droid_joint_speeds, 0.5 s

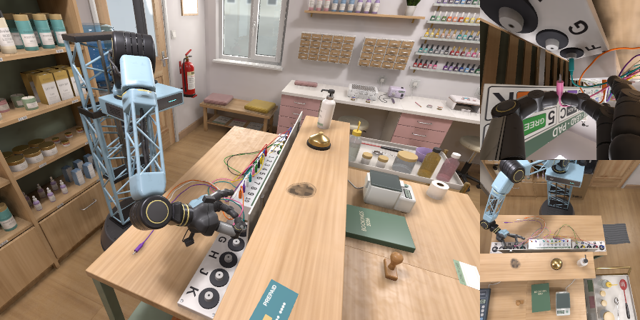R joints 30 67 -7 70 73 79 134, 858 -235 113, 41 79 -44, -88 47 1, 3, tips 0 -15 158, 30 95 176, 0 12 160, -30 95 176. Torso joints 594. Camera 1168 -727 682, -46 72 -52, 83 56 4

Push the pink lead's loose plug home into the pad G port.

[-0.02, 0.07, -0.02, -0.07, 0.05, 0.00, 0.00, 1.00, 0.000, 0.000, 0.000, 0.000, 0.000, 0.000, 0.000, 0.000, 0.000, 0.000, 0.000, 0.000, 0.000]
